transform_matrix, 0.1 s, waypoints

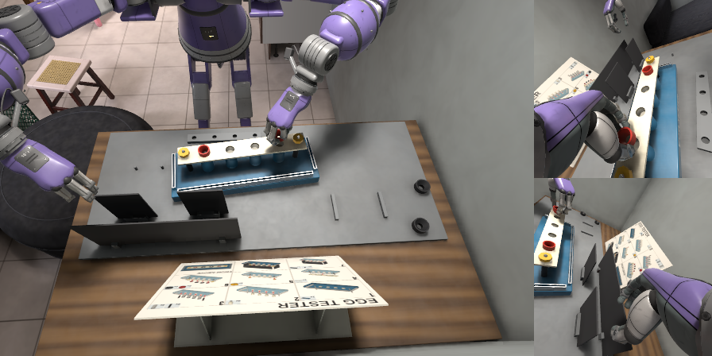R 649 -243 234, 0 0 -100, 53 85 0, 38, tips 15 20 124, 24 73 126, 6 74 125, -10 40 66. L 473 203 165, 0 1 -100, -70 71 0, 26, tips 15 -25 124, 24 -66 125, 6 -66 125, -10 -42 59. Base. Camera 966 132 797, -49 4 -87, 6 100 1
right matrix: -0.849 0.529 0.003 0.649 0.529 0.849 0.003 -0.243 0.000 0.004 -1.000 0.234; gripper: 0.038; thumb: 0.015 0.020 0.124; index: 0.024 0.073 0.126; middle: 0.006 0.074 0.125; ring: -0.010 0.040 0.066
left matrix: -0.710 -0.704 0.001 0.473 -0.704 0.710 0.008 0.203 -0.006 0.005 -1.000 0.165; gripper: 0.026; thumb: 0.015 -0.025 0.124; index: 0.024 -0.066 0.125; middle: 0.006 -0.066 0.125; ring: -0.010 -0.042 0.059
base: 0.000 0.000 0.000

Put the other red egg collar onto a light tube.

right matrix: -0.845 0.535 0.003 0.649 0.535 0.845 0.003 -0.243 -0.001 0.004 -1.000 0.234; gripper: 0.039; thumb: 0.014 0.020 0.125; index: 0.024 0.074 0.125
left matrix: -0.709 -0.705 0.002 0.473 -0.705 0.709 0.006 0.203 -0.006 0.003 -1.000 0.158; gripper: 0.012; thumb: 0.017 -0.032 0.123; index: 0.023 -0.064 0.125; middle: 0.006 -0.063 0.124
